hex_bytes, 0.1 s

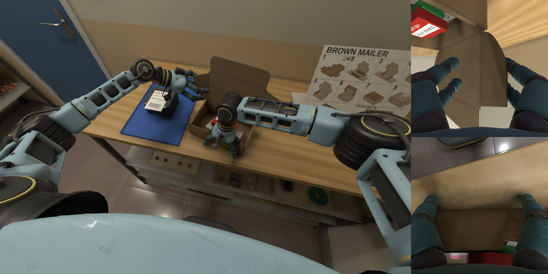R 66 554 312, -2 100 -3, -88 -1 47, 112, tips 18 -66 131, 19 66 131, -19 67 131, -19 -68 130. L -17 413 496, 82 50 27, -30 -1 95, 58, tips 18 37 131, 19 -37 131, -19 -37 131, -19 37 131. Base. Head 14 57. Camera 1428, 0 84 54, 100 0 0

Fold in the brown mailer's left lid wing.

7FB7FF80580080080000C80080080080080080080080080080080080081B77E7D08008008007BA800800800800800800800800800800800800800800800800800
